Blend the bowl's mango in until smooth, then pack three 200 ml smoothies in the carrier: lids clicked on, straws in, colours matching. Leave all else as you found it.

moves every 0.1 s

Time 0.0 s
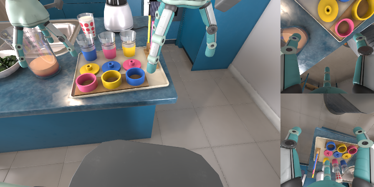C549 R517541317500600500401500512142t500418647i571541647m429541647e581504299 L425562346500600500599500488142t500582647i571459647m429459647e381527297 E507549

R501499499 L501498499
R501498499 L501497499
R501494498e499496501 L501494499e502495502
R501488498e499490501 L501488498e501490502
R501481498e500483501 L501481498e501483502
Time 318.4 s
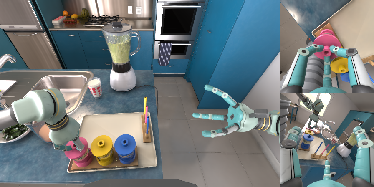C543 R552589320402500520520500598142t500418646i571541647m429541646e624613244 L436627309500600500500500600017t500515645i516491645m485492645e373581281 E500543

L500500499t500483491i476515484m523512485
Lt500494497i491505496m508504496
Lt500501500i501500500m499500500
Lt500502500i502499500m498499500
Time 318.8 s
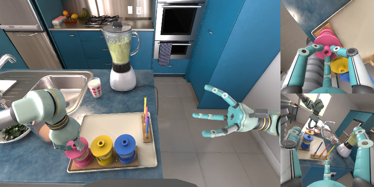C543 R552589321402500520520500598142t500418646i571541647m429541646e624613244 L436627309500600500500500600020t500517645i516491645m484491645e373581281 E500543

Lt500502500i503498500m498498500
Lt500502500m498498500
Li502498500
hold
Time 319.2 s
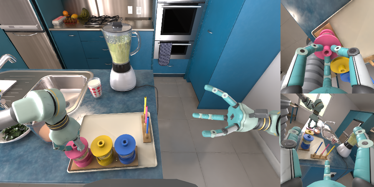C543 R552589321402500520520500598142t500418646i571541647m429541646e624613244 L436627309500600500500500600024t500519645i518490645m482490645e373581281 E500543

L500499498t500501499i502498500
L500494498
L500486498t500501500i502499501m498499500
L499471499i500500501m499499500
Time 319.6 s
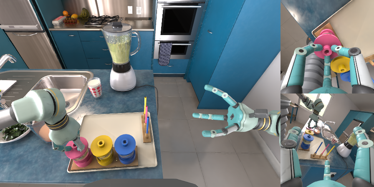C543 R552589321402500520520500598142t500418646i571541647m429541646e624613244 L436626309500600500500500600027t500521644i520488645m481489645e373580281 E500543

L500457499
L504449501t500501500
L510448505t500502501i501500500m498499501
L527458514t500503501
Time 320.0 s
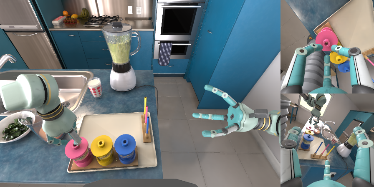C543 R552589321402500520520500598142t500418646i571541647m429541646e624613244 L437613310500600500500500600029t500522645i520488646m481489645e373569286 E500543

L544471525
L561484534t500502501i501499501e557491558
L571493540
L576497542t500501501
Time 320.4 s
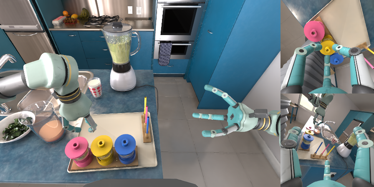C543 R552589321402500520520500598142t500418646i571541647m429541646e624613244 L452606319500600500500500600033t500524646i522488647m479488646e387564301 E500543

L577498542m499499501
L577498542e579503542
L577498542e582504536
L577499543e582506529
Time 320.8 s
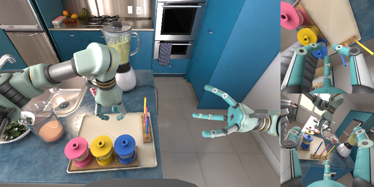C543 R551589320402500520520500598142t500418646i571541647m429541646e623613244 L475606332499600499500501600034t500525647i522487647m478487647e410564315 E500543

L577499543e584505523
L574500541e583507516
L568501538
L549508527
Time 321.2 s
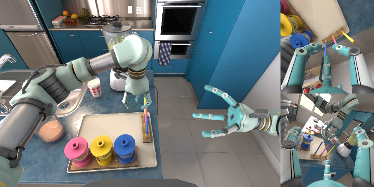C543 R551589320402500520520500598142t500418646i571541647m429541646e623613244 L498606345499600499500501600034t500525647i522487647m478487647e435565322 E500543

L529514516
L511513506
hold
hold
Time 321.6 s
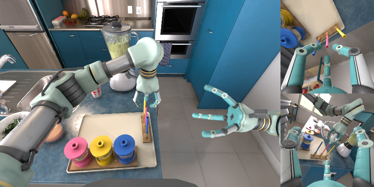C543 R551589320402500520520500598142t500418646i571541647m429541646e623613244 L506610350500600500500500600034t500525647i522487647m478487647e443568322 E500543

L498500499
hold
hold
L499505499
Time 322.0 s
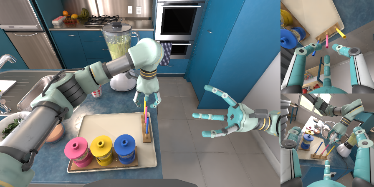C543 R551589320402500520520500598142t500418646i571541647m429541646e623613244 L506610350500600500500500600034t500525647i522487647m478487647e443569322 E500543

L498511499
L497518499
L497522499
L498520499
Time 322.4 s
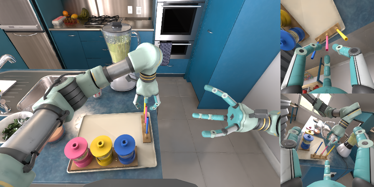C543 R551589320402500520520500598142t500418646i571541647m429541646e623613244 L506615350500600500501500600034t500525647i522487647m478487647e443572321 E500543

L499516499
hold
hold
L499500499
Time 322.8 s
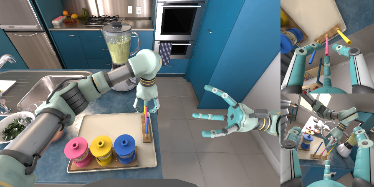C543 R551589320402500520520500598142t500418646i571541647m429541646e623613244 L506619350500600500500500600034t500525647i522487647m478487647e443576320 E500543

hold
hold
Lt500495500i495503500m505503500
hold
